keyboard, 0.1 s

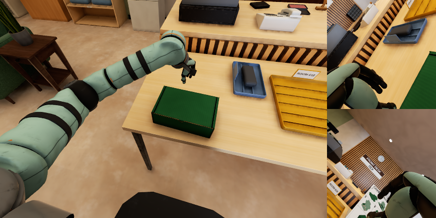R 728 388 103, 15 61 78, 11 -79 60, 17, tips 12 19 104, 13 60 105, 5 37 63. L 81 408 461, 0 100 0, -58 0 -82, 28, tips 13 -19 104, 17 -60 105, 3 -60 105. Base. Head 15 46. Camera 1356, -3 80 60, 100 4 0

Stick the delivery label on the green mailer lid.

R> d1 f3 w4 e1
